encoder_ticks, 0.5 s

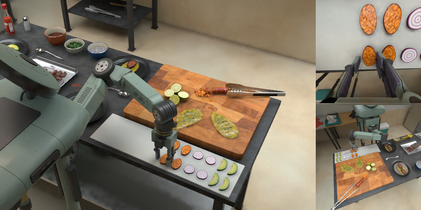R joints -6 110 75 119 65 93 -114, 434 -334 30, 0 -1 -100, -4 -100 1, 42. Torso joints 534. Base. Camera -512 -810 1228, 67 36 -66, 48 -88 1
1976,3297,2899,3403,2793,3102,753,42,534,0,0,2048

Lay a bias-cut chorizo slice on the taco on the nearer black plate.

1975,3284,2903,3396,2807,3109,766,42,534,0,0,2048
